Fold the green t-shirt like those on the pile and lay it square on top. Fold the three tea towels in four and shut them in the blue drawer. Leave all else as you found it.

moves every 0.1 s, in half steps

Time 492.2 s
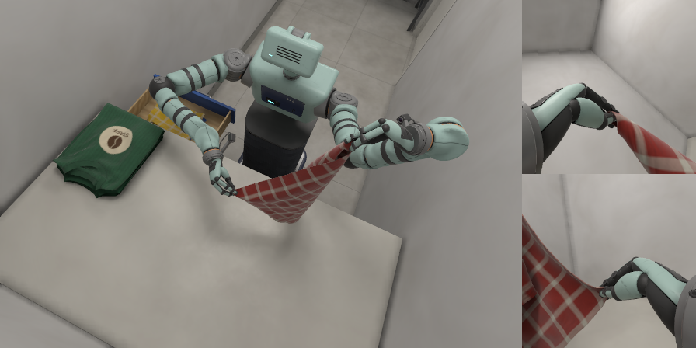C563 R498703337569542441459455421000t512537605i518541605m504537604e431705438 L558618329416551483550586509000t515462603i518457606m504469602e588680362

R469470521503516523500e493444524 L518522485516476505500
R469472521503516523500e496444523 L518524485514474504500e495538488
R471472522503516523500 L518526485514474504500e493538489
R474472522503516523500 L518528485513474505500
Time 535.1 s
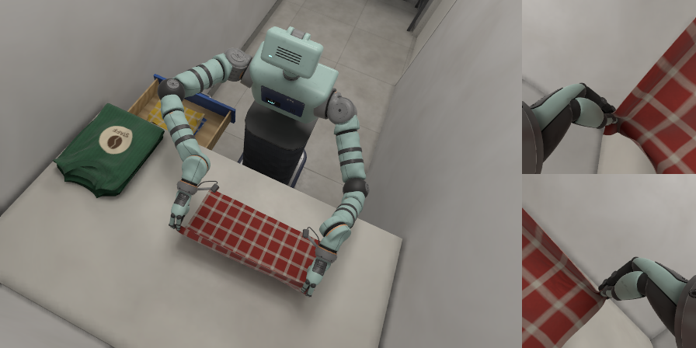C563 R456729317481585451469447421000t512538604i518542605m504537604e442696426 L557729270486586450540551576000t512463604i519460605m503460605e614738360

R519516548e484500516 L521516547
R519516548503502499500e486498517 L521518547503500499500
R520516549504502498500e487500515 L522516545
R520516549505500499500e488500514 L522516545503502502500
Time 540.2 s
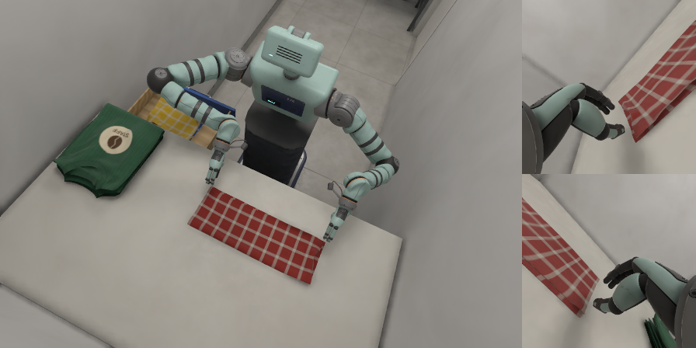C563 R480749368485591460467458416030t513518604i518561605m504561605e430699439 L585749319483591461542542580030t513482605i517439606m504439605e657751394

hold
L499496502
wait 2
R499498502
R500496500
R500496500
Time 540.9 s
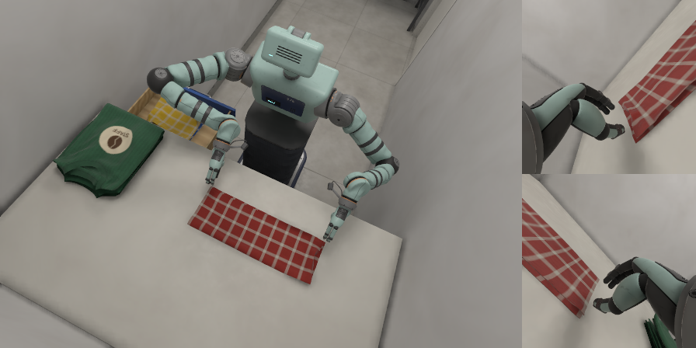C563 R480749368485591460467457416030t513518604i518561605m504561605e430699439 L585749319483591461542542580030t513482605i517439606m504439605e657751394

hold
hold
R508496498503492499500t500497500i500503500m500503500 L488494497501508498500t500502500i500498500m500498500
R517492491504484500500t500491500i500509500m500509500 L474492492504516498500t500508500i500492500m500492500
R525492484507476500500t500487500i500513500m500513500 L461490487506524497500t500512500i500488500m500488500e480482463
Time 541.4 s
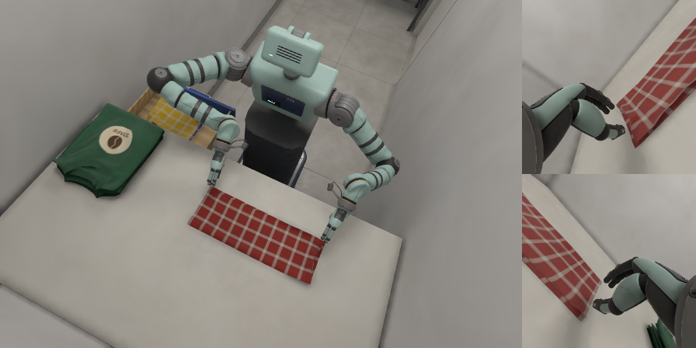C563 R482748367487591461472459413036t513515604i518564605m504564605e431699439 L582749318482591463547541578035t513484605i517437606m504436605e656749391

R532492481510472499500t500489500 L454490483509528496500
R532492481510468499500 L452490484509530496500
R534492481508468498500 L452492486507530495500t500503500
R534492481508468498500 L450492487506530497500m500499500
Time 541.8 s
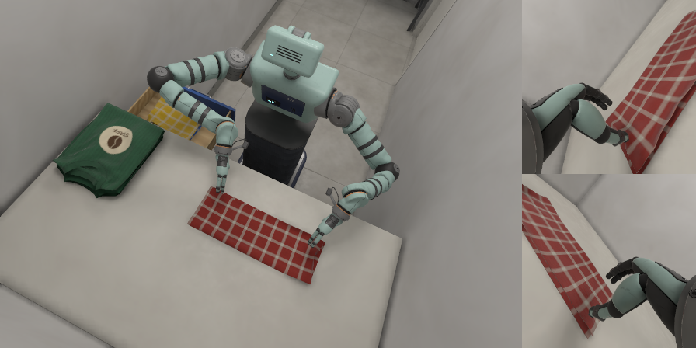C563 R489748362496594466493466406057t513505604i518574605m504574605e431697439 L572748314479594474565534568054t513494605i518427606m504427605e651744382

R534494481508468498500 L450494487508530498500
R535496479510468499500 L450494487507528495500
R535496479509468501500e519486479 L449496489504528493500
R535498479508470502500 L449496492504528493500
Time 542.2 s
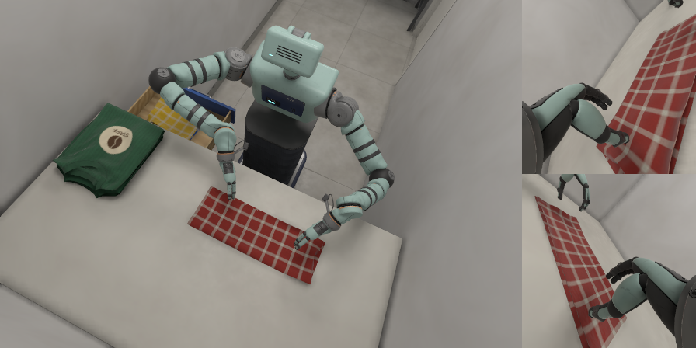C563 R498748357503596473516473405057t513504604i518574605m504574605e434695435 L560747311478596484580527554055t513495605i518427606m504427605e641741372

R535498476508470502500 L448498493505528491500
R536500477510468503500 L447498492503528490500
R536502477509468505500 L444500493503528490500
R537502475507470504500 L446502494502526492500
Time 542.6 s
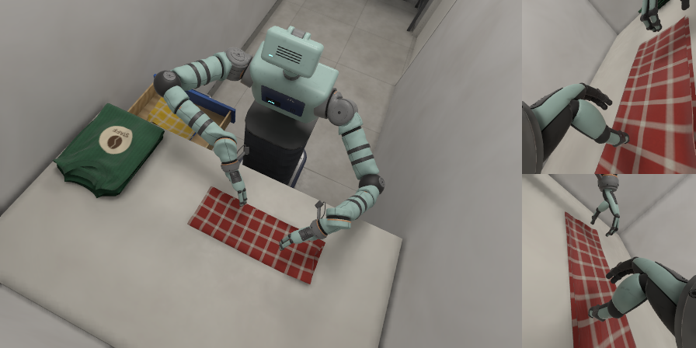C563 R506748351506598481539481410057t513504604i518574605m504574605e440692429 L549748310482598492591519536055t513495605i518427606m504427605e628738364

R537504475509470505500 L447504495502526492500
R538504478509468505500 L447504495502528489500
R538504478507468504500 L446504497502528489500
R538506478507468504500 L444504498502528492500
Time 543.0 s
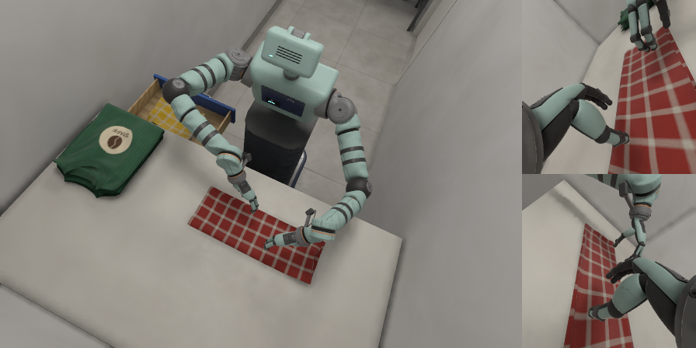C563 R514750346506599490559488420057t513504604i518574605m504574605e448693421 L537750308488599497598512516055t513495605i518427606m504427605e613735359

R538508478507468504500 L445506499502528492500
R538514478506470506500 L447512500501528491500
R540520479506470506500 L447518500499530490500
R542524480505468507500 L447522500498530492500
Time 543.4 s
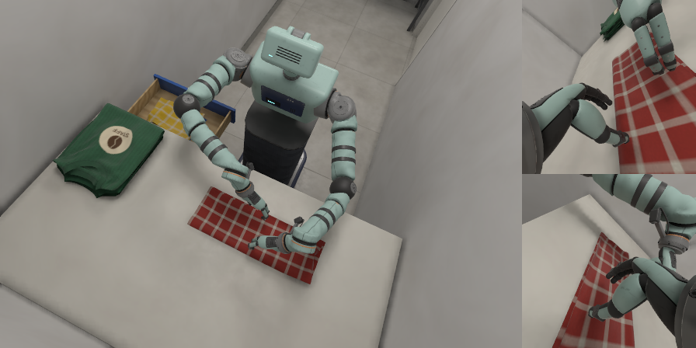C563 R523754340504600497577495436057t513504604i518574605m504574605e458702413 L525754307495600501600505493055t513495605i518427606m504427605e595730357

R539526481503468506500 L449526501498528492500
R530522485502476504500 L462522501497522494500
R520514493501486503500 L476512505498516496500
R510504499499494502500 L490502506
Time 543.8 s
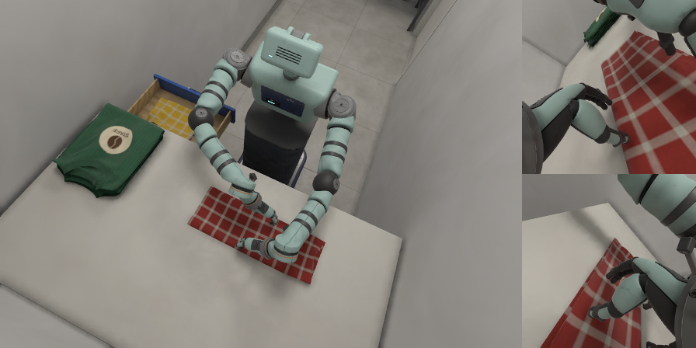C563 R529759336500600500587500452057t513504604i518574605m504574605e469710407 L517759306499600500597501475055t513495605i518427606m504427605e579724358

L499498506
hold
hold
hold
hold
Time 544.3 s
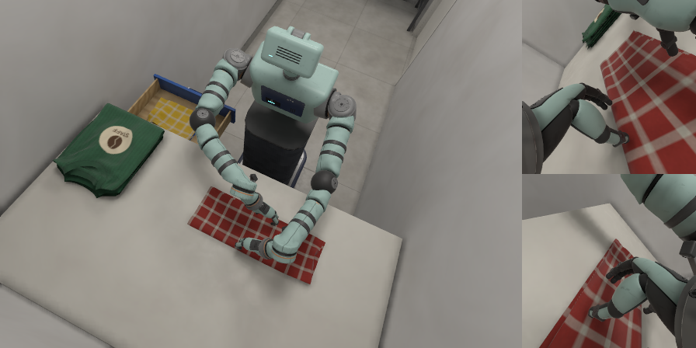C563 R530759336500600500588500452057t513504604i518574605m504574605e470710407 L516759306500600500597500475055t513495605i518427606m504427605e578723358

L502496508
L504494509
hold
hold
